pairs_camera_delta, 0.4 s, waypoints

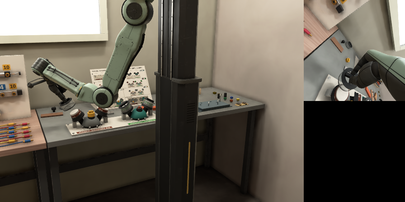R -485 -13 1527, 40 80 44, -26 -36 90, 0, tips 19 43 149, 21 69 151, 8 54 76, -14 51 67. Base. Camera 568, 0 -96 -27

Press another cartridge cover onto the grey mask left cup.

position x=+26 y=+17 z=-27 rotation rx=-0.2 ry=-2.3 rz=-4.7 thumb thumb_x=+1 thumb_y=+11 thumb_z=-3 index index_x=+2 index_y=-13 index_z=-4 middle middle_x=+0 middle_y=-1 middle_z=+0 ring ring_x=+0 ring_y=-1 ring_z=+1 | base forward=+0 left=+0 turn_left=+0.0
